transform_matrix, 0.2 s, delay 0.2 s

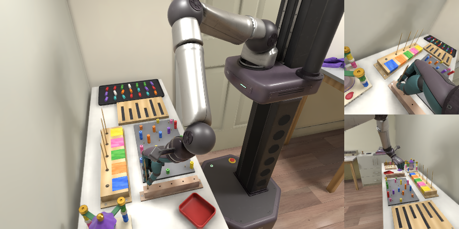R 566 276 70, 32 14 -94, 39 -92 0, 0, tips 14 38 125, 17 51 125, 7 44 69, -10 41 62, -21 40 55. Base. Camera 614 699 611, -23 -78 -59, -96 29 -1
matrix: 0.865 0.390 0.316 0.566 0.365 -0.921 0.136 0.276 0.344 -0.002 -0.939 0.070; gripper: 0.000; thumb: 0.014 0.038 0.125; index: 0.017 0.051 0.125; middle: 0.007 0.044 0.069; ring: -0.010 0.041 0.062; little: -0.021 0.040 0.055
base: 0.000 0.000 0.000

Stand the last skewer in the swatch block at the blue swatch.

matrix: 0.865 0.389 0.316 0.566 0.365 -0.921 0.135 0.276 0.343 -0.002 -0.939 0.065; gripper: 0.001; thumb: 0.016 0.043 0.123; ring: -0.010 0.041 0.061
